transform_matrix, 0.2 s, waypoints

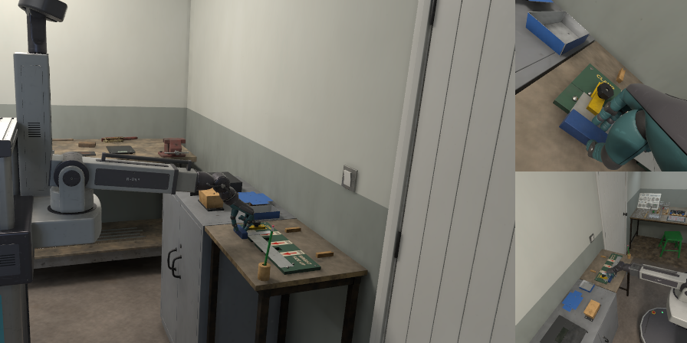R 692 -4 31, 0 0 -100, 100 0 0, 21, tips 15 26 122, 24 61 123, 6 62 122, -8 28 65, -17 31 57. Base. Camera -11 -1730 739, 39 89 -24, 92 -38 7
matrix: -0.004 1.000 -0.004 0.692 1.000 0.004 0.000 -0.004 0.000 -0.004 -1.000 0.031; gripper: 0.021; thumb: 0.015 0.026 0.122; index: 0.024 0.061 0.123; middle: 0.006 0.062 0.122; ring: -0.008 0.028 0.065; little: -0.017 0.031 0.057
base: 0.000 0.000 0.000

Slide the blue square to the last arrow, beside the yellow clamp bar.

matrix: -0.004 1.000 -0.003 0.694 1.000 0.004 0.000 -0.003 0.000 -0.003 -1.000 0.032; gripper: 0.022; thumb: 0.015 0.025 0.122; index: 0.024 0.063 0.123; middle: 0.006 0.064 0.122; ring: -0.008 0.029 0.064; little: -0.016 0.031 0.058
